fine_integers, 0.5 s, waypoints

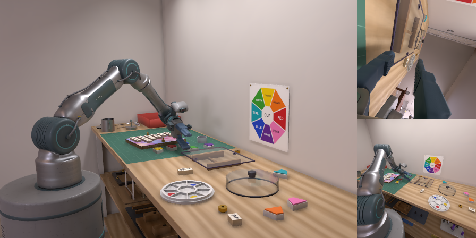R 587 51 99, -9 -97 -23, -3 -23 97, 51. Base. Camera -107 -1209 414, 45 88 -16, 88 -46 -3
58743,5103,9850,18025,-895,-607,5056,0,0,0

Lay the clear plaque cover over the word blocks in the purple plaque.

58429,2783,7050,18023,-888,-617,5057,9,-10,-1
